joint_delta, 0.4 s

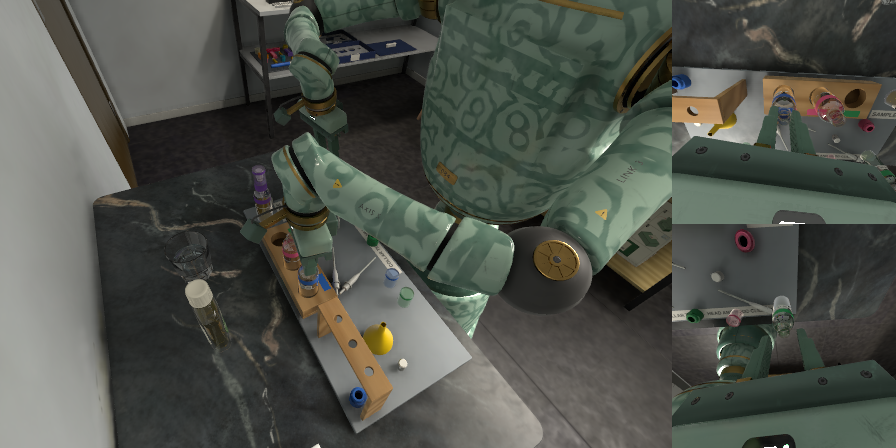R joints 67 50 -75 126 122 -123 106, 332 -202 147, -20 -4 -98, 20 -98 0, 36. L joints 73 16 -76 83 104 -115 92, 503 55 125, -1 0 -100, -16 -99 0, 17. Torso joints 322. Base. Camera 645 369 607, -35 -57 -74, -88 47 6

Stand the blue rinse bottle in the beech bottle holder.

R485499501496482506492500 L498502499503493504500519 B500500500
